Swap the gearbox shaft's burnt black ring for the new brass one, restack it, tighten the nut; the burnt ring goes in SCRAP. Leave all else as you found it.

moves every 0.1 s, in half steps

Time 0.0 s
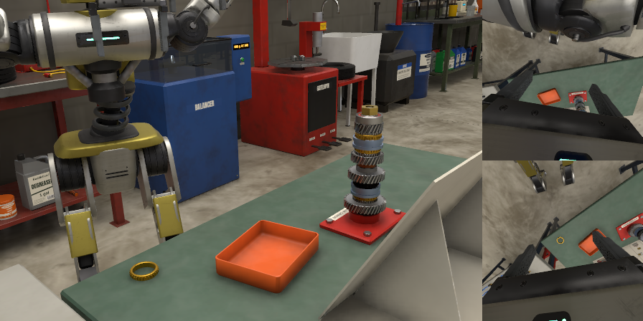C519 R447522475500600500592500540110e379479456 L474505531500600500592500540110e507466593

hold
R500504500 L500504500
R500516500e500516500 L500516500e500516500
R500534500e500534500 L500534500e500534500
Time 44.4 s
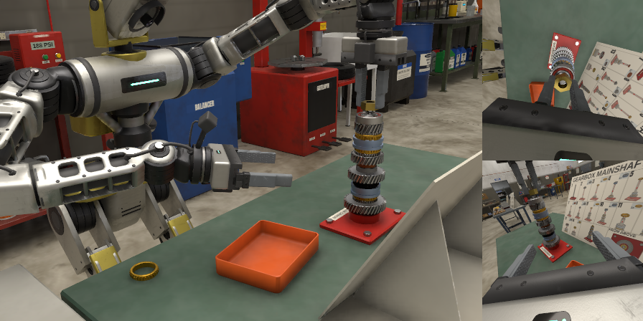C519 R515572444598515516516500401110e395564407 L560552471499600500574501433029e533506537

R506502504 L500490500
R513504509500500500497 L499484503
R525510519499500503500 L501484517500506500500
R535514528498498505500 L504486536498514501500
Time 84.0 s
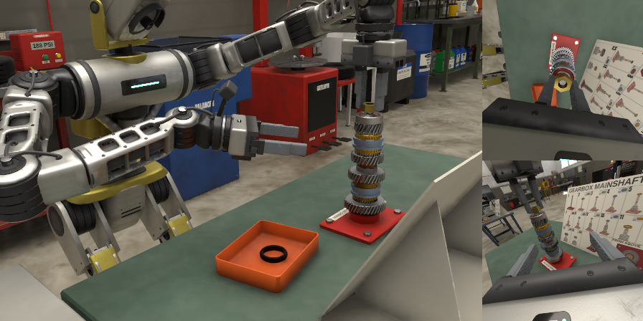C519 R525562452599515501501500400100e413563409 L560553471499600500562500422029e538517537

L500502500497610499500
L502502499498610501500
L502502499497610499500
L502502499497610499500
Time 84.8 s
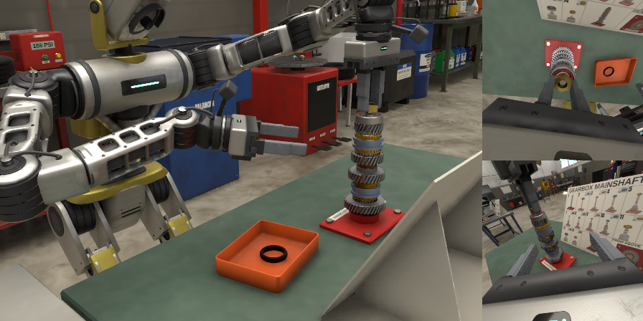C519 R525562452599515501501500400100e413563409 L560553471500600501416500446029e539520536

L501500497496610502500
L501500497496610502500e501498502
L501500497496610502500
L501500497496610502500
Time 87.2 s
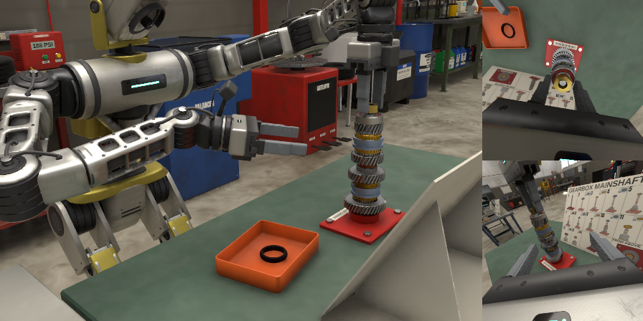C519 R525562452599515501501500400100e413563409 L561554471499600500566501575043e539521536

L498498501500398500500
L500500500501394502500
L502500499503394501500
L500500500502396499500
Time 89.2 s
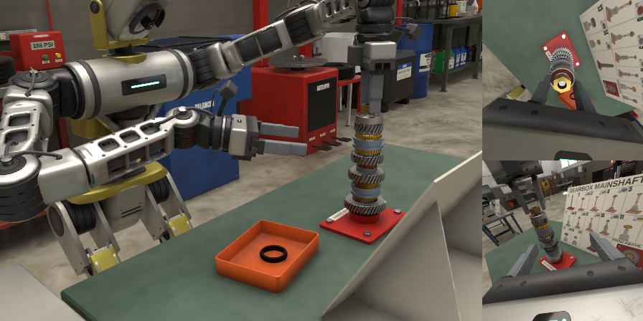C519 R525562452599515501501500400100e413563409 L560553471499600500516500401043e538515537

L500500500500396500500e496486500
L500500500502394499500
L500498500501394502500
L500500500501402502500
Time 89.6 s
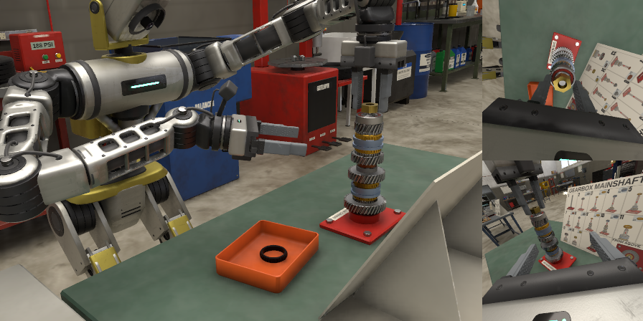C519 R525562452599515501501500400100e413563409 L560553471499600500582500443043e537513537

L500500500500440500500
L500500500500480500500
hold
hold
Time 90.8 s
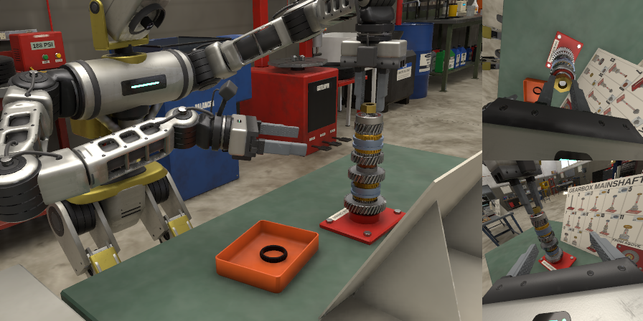C519 R525562452599515501501500400100e413563409 L560553471499600500578501437029e537514537

L502500499499608498500
L502500499497608499500
L502500499497606499500
L502500499497606499500
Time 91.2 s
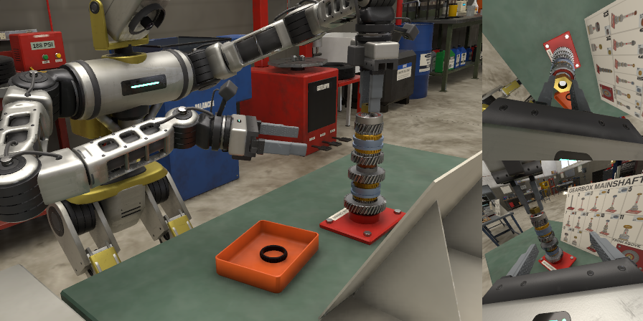C519 R525562452599515501501500400100e413563409 L560553471499600501507501400029e537516537

L502500499497608499500
L502500499497608499500
L501500497496608500500e502500504
L501500497496608502500
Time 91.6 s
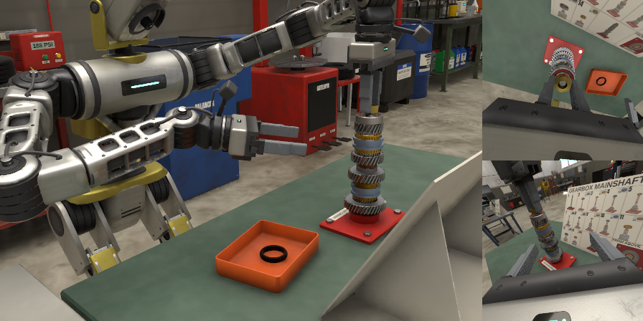C519 R525562452599515501501500400100e413563409 L560553471500600501432501427029e538517537

L501500497496608502500
L501500497496608502500
L501500497496608502500
L501500497496608502500
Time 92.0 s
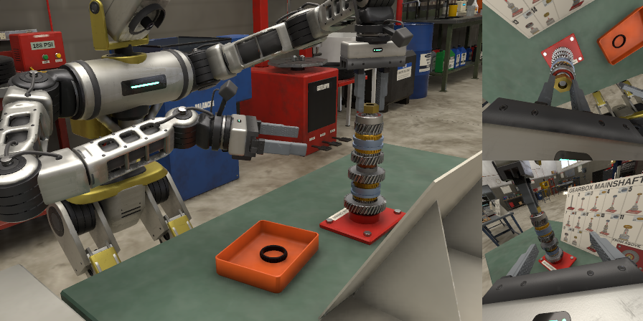C519 R525562452599515501501500400100e413563409 L560553471500600501400500500029e538518537

L501500497496608502500
L501500497496608502500
L499500498498606501500
L499500498498606501500
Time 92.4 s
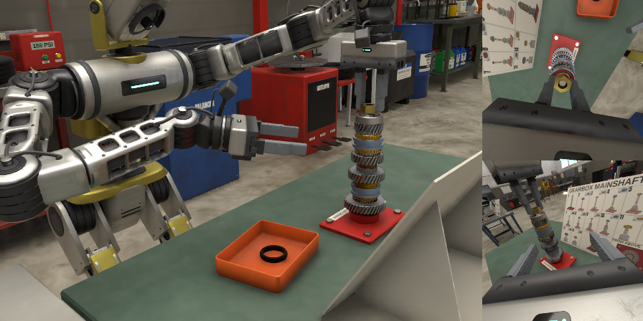C519 R525562452599515501501500400100e413563409 L560554471500600500432500573029e539519537

L499500498498608501500
L499500498498608501500
L499500498498608501500e501498502
L499500498498608501500
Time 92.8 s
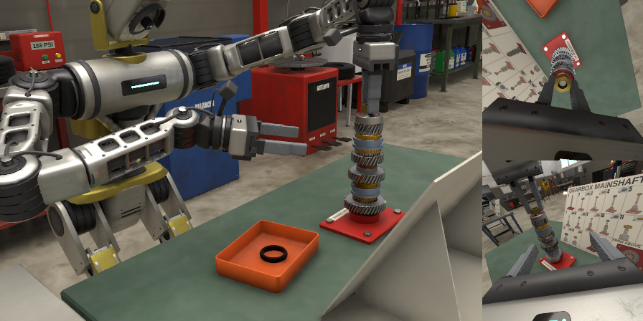C519 R525562452599515501501500400100e413563409 L560554471500600500507500600029e539520536

L499500498498608501500
L500500500498608501500
L500500500498600501500
L500500500499562503500
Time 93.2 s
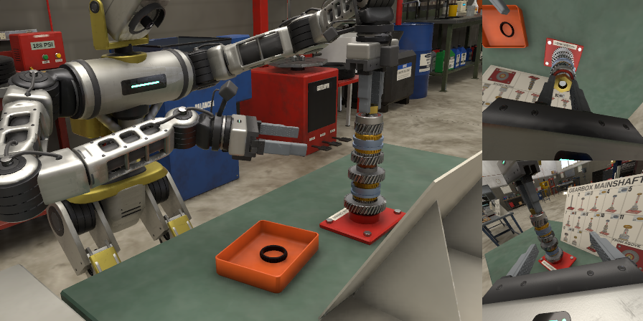C519 R525562452599515501501500400100e413563409 L560554471500600500576500564029e539521536

L500500500499522503500
hold
hold
L500500500498500501514
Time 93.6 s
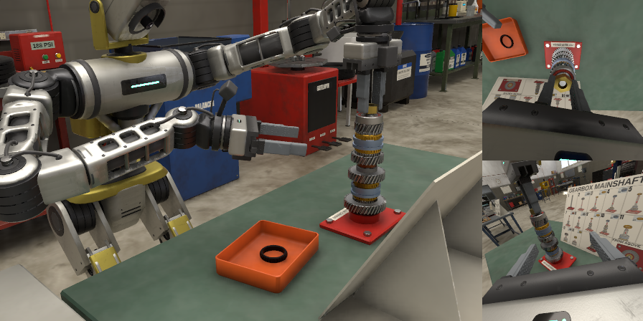C519 R525562452599515501501500400100e413563409 L560554471500600500582500557029e539521536

hold
hold
hold
L500500500501492502500
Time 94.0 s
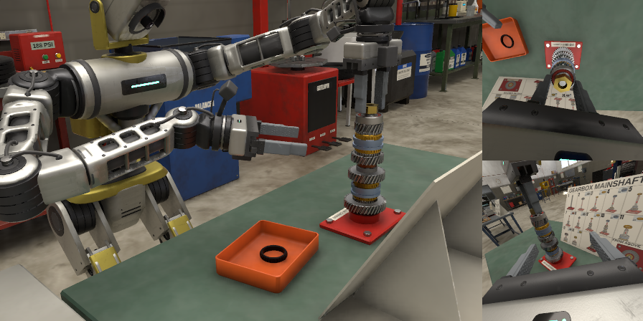C519 R525562452599515501501500400100e413563409 L560554471500600499582501557043e540521537

L500500500501454502500
L499500498500416500500
L500500500500398500500
L500500500501394502500
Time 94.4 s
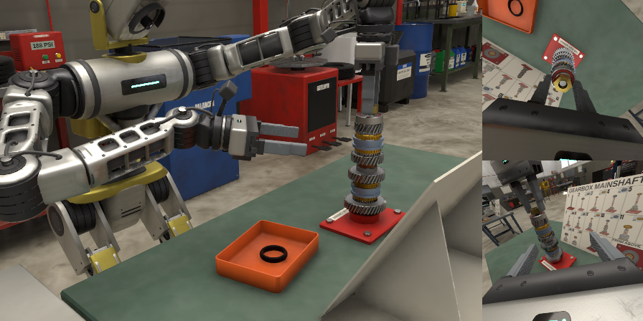C519 R525562452599515501501500400100e413563409 L560554471500600499532501595043e539521536

L500500500501394502500
L500500500503396501500e496490500
L500500500502396499500
R500500500 L500500500500394500500
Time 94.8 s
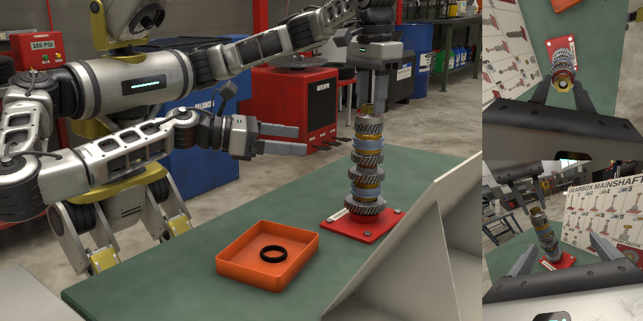C519 R525562452599515501501500400100e413563409 L560554471500600500454500589043e539519536

L500500500500394500500
L500500500500396500500
L500500500500396500500
L500500500501394502500
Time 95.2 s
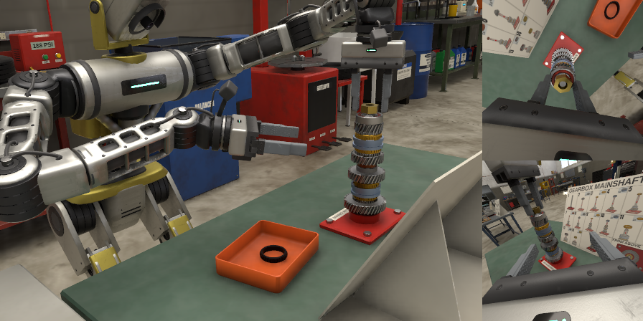C519 R525562452599515501501500400100e413563409 L561554471500600500404500529043e539519537

L500500500501394502500
L500500500500394500500
L500500500500394500500
L500500500501396502500e496488502
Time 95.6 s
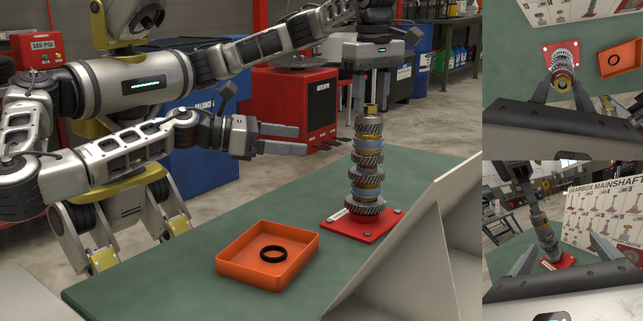C519 R525562452599515501501500400100e413563409 L560554471499600499413499451043e539518537

L500500500503396501500
L500500500502394499500
L500500500500394500500
L500498500500396500500
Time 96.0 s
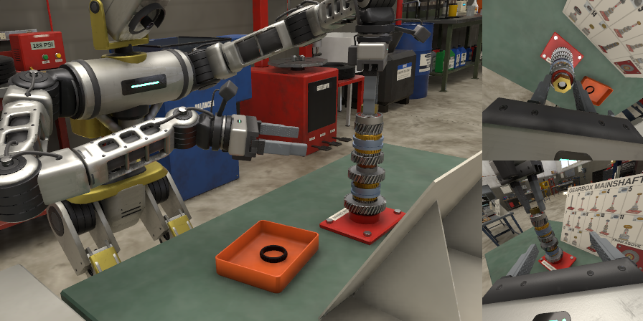C519 R525562452599515501501500400100e413563409 L561554471499600499475499403043e538516537

L500500500501396502500
L500500500501394502500
L500500500502394499500
L500500500502396499500
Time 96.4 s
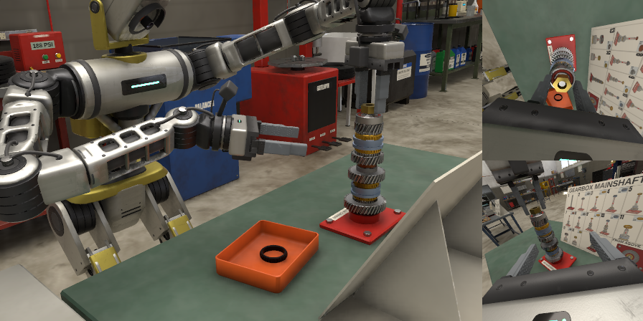C519 R525562452599515501501500400100e413563409 L560554471500600500553500415043e538515537

L500500500501396502500
L500500500500402500500e495488503
L500500500500438500500
hold
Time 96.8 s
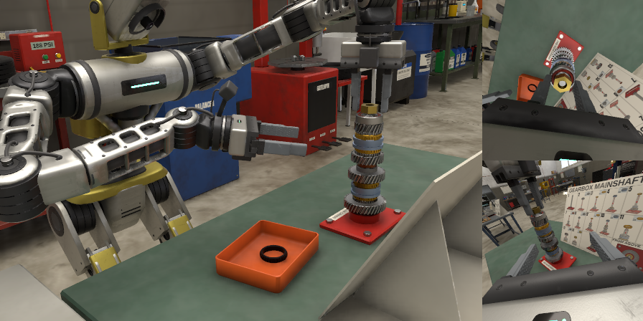C519 R525562452599515501501500400100e413563409 L560554471500600500590500457043e537513537

L500500500
L500500500500500500500
hold
L500500500500500500479
hold
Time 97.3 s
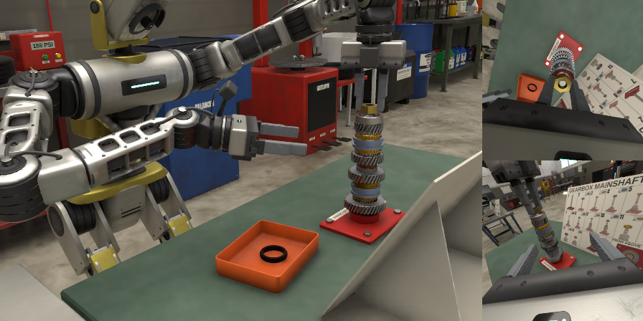C519 R525562452599515501501500400100e413563409 L560554471500600500590500457029e537513537

hold
hold
L500500500500508500500
L500500500500546500490
L500500500500584500500
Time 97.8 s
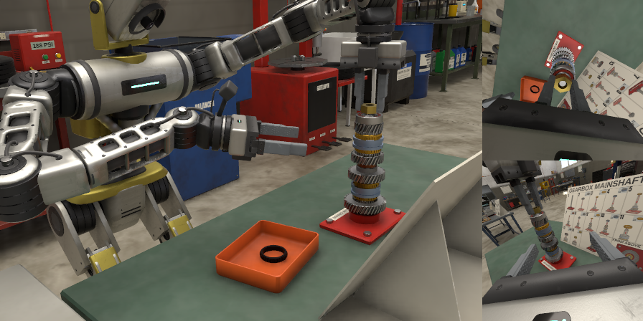C519 R525562452599515501501500400100e413563409 L560554471499600500583501444029e537513537

L502500499499602498500
L502500499497604499500
L502500499498604501500
L502500499497606499500
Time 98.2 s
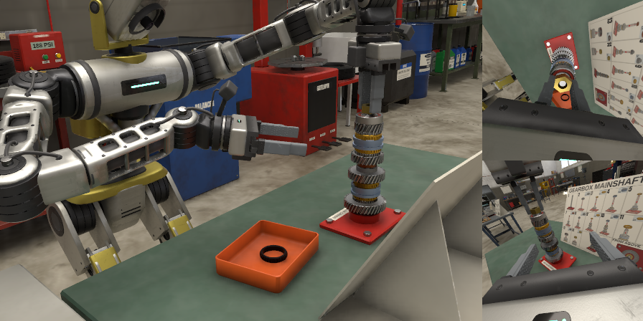C519 R525562452599515501501500400100e413563409 L560554471499600501519501402029e538515537

L502500499497606499500
L502500499497606499500
L502500499497606499500
L501500497497604499500
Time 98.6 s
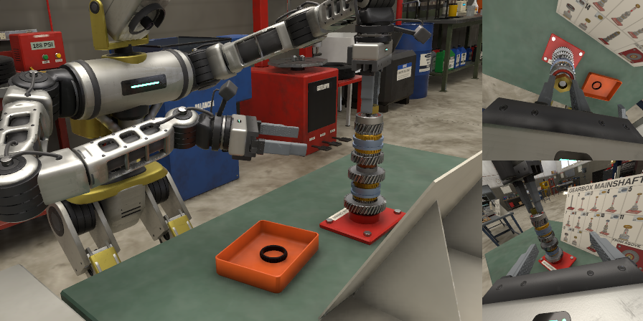C519 R525562452599515501501500400100e413563409 L560554471500600501442501418029e538517537

L501500497496604502500e501500502
L501500497496606502500
L501500497496606502500
L501500497496606502500
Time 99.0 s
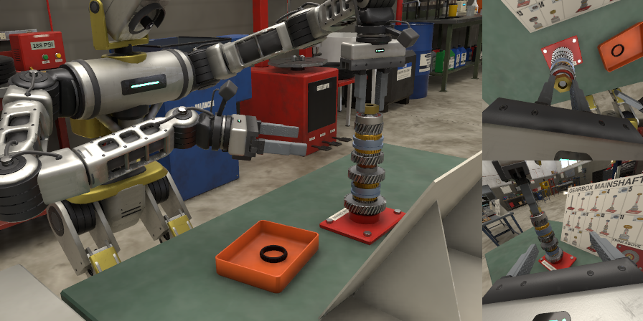C519 R525562452599515501501500400100e413563409 L560554471500600501401500485029e538518537

L501500497496606502500
L501500497496606502500
L501500497496606502500
L499500498498606501500
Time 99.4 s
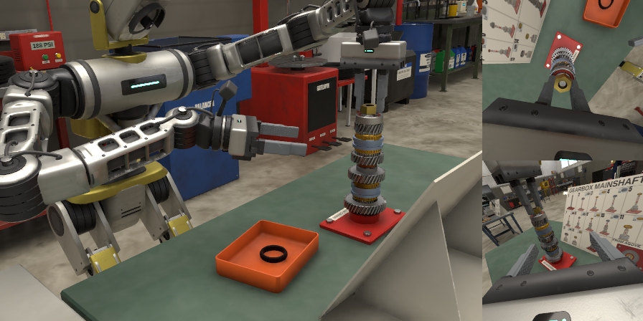C519 R525562452599515501501500400100e413563409 L560554471500600501421500561029e539519537

L499500498498606501500
L499500498498606501500
L499500498498604501500
L499500498498604501500
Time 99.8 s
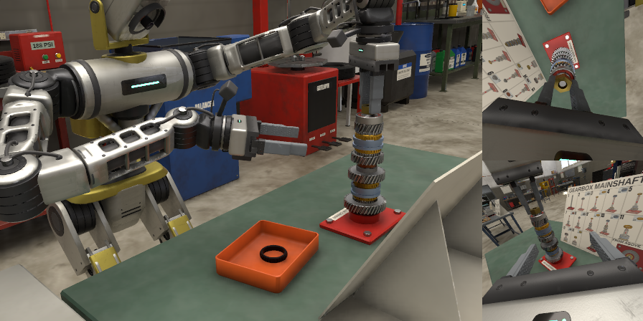C519 R525562452599515501501500400100e413563409 L560554471500600500489500599029e539521536

L499500498498606501500
L499500498498606501500
L499500498498606501500e500498500
L500500500499598503500
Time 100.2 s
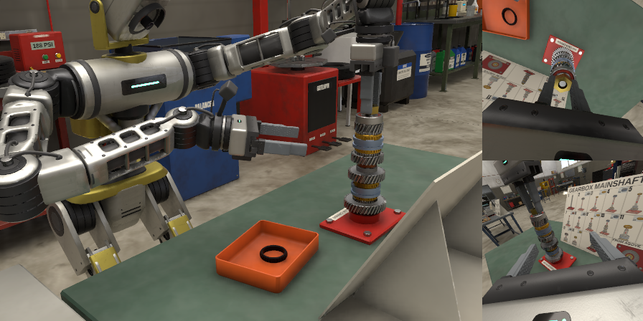C519 R525562452599515501501500400100e413563409 L560554471500600500564500577029e539521536

L500500500499562503500
hold
hold
hold
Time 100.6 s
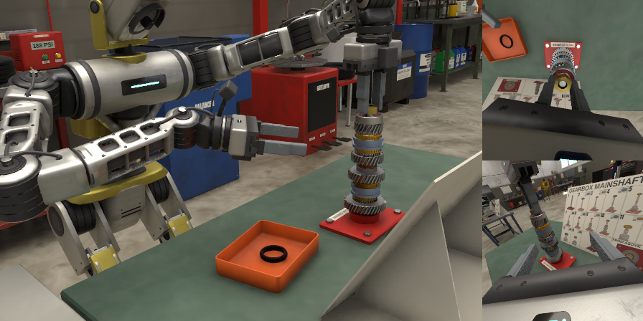C519 R525562452599515501501500400100e413563409 L560554471500600500582500557029e539521536

L500500500498500501514
hold
hold
hold
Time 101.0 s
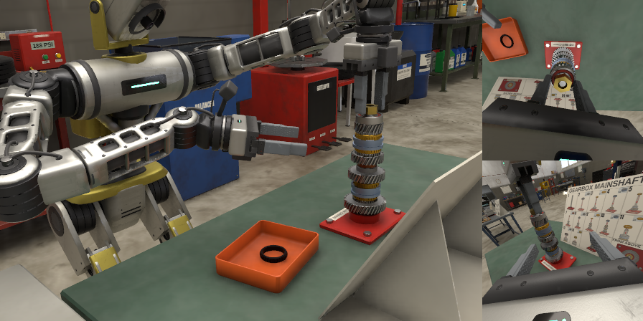C519 R525562452599515501501500400100e413563409 L560554471500600500582500557043e540521536

L500500500501476502500
L500500500501432502500
L499500498500404500500
L500500500500396500500
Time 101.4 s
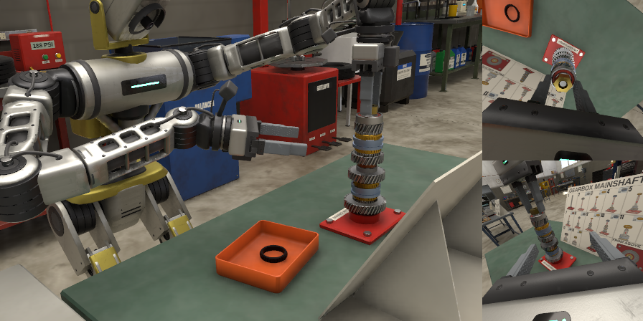C519 R525562452599515501501500400100e413563409 L560554471500600500542500591043e539521536

L500500500501396502500
L500500500501394502500
L500500500502394499500
L500500500502396499500
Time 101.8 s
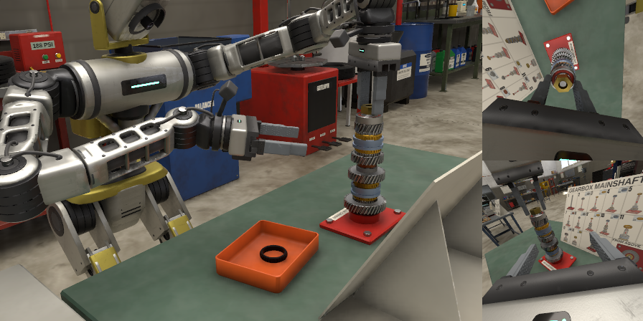C519 R525562452599515501501500400100e413563409 L560554471500600500464500593043e539520536

L500500500500396500500e498490505
L500500500500394500500
L500498500500394500500
L500500500501394502500
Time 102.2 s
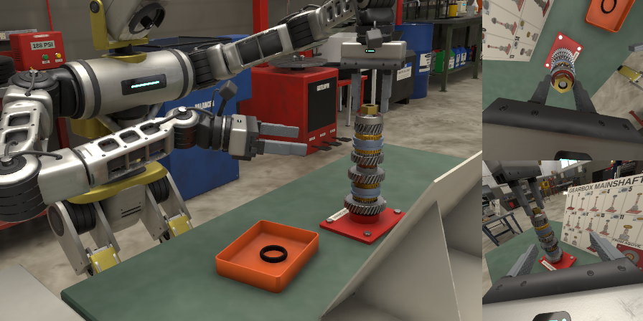C519 R525562452599515501501500400100e413563409 L560554471500600500408500538043e539519537

L500500500501394502500
L500500500500396500500
L500500500500396500500
L500500500500394500500
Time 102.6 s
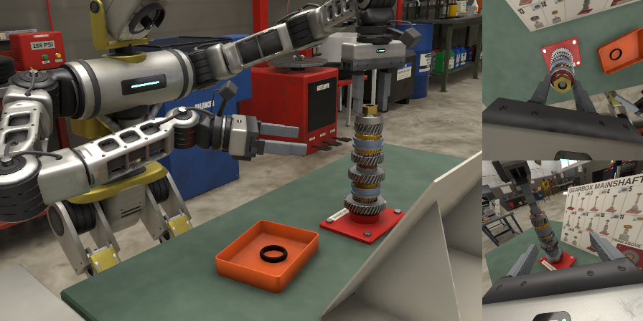C519 R525562452599515501501500400100e413563409 L560554471499600500408499460043e539518537

L500500500500394500500
L500500500501396502500e496488500
L500500500501396502500
L500500500502394499500
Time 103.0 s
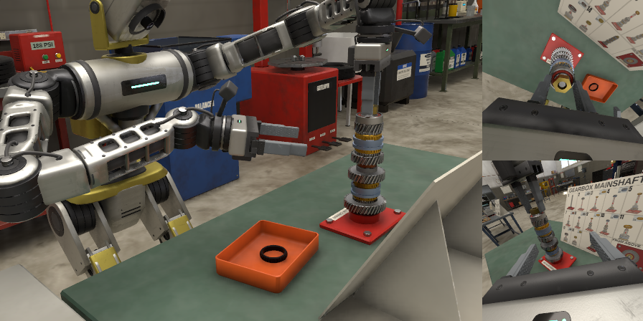C519 R525562452599515501501500400100e413563409 L560554471499600499465499406043e538516537

L500500500502394499500
L500500500501394502500
L500500500501396502500
L500500500500396500500
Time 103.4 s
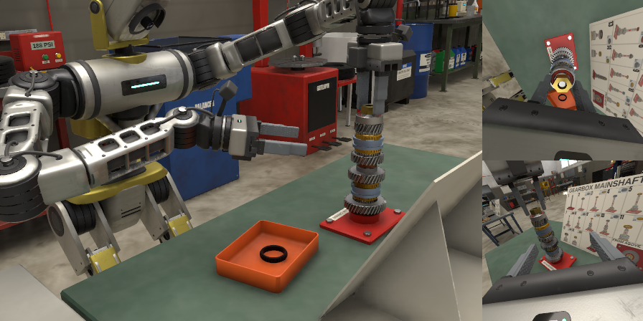C519 R525562452599515501501500400100e413563409 L561554471499600500544500410043e538515537

L500500500500394500500
L500500500501394502500
L500500500501418502500
L500500500500462500500
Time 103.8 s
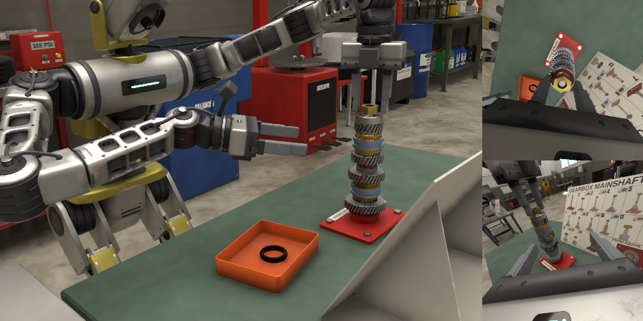C519 R525562452599515501501500400100e413563409 L560554471499600499590500456043e537514538

hold
L500500500
hold
L500500500500500500479
hold
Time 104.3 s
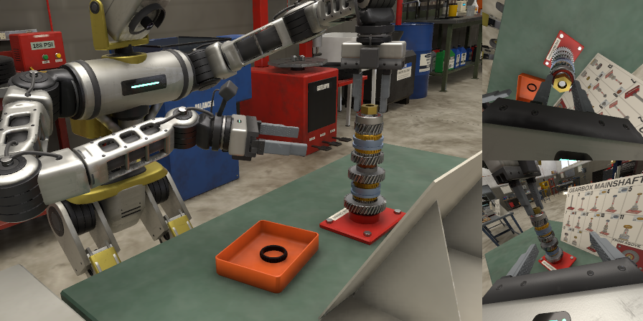C519 R525562452599515501501500400100e413563409 L560554471499600499590500457030e537514538

L500500500
hold
L500500500500524500500
L500500500500568500500
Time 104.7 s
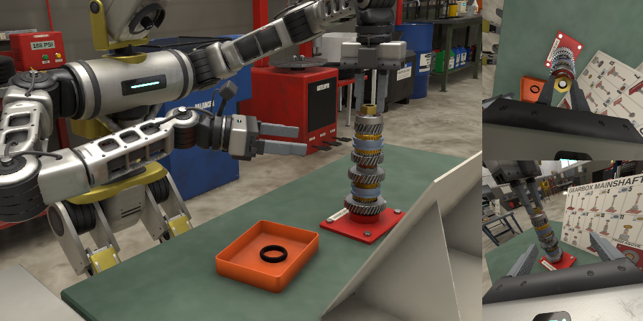C519 R525562452599515501501500400100e413563409 L560554471499600500583500444029e537514538

L500500500500596500490
L502500499499604498500e500500500
L502500499499606498500
L502500499499606498500
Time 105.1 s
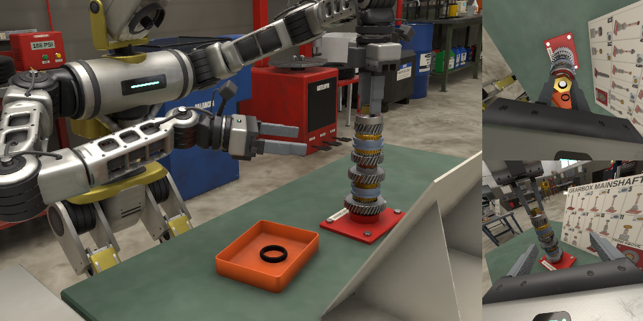C519 R525562452599515501501500400100e413563409 L560554471499600500519501402029e537515537

L502500499497604499500
L502500499497604499500
L502500499497606499500
L501500497497606499500
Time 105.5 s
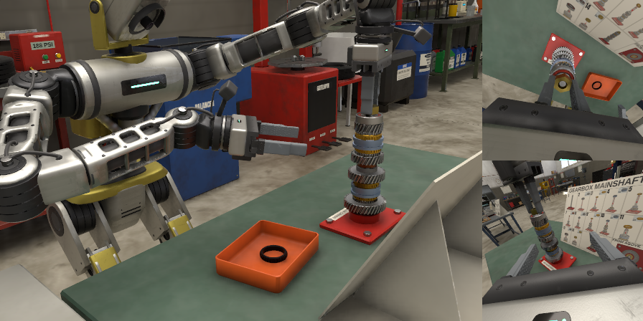C519 R525562452599515501501500400100e413563409 L560554471499600501442501418029e538517537

L501500497496606500500
L501500497496606500500
L501500497496606502500
L501500497496606502500
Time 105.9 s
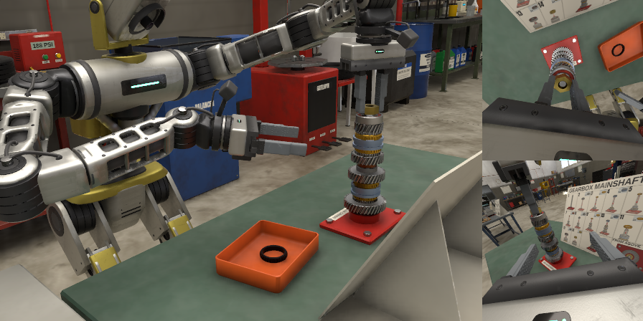C519 R525562452599515501501500400100e413563409 L560554471500600501401500485029e539518536

L501500497496606502500
L501500497496606502500e502500504
L501500497496606502500
L499500498496606502500
